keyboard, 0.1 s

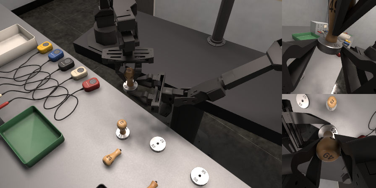R -40 543 525, 1 100 -1, -100 0 -1, 26. L -33 584 521, -98 2 20, 20 0 98, 49. Camera 756, 0 76 65, 100 1 0

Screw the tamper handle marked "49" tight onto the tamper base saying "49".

R> d1 e10 x10 L> x10
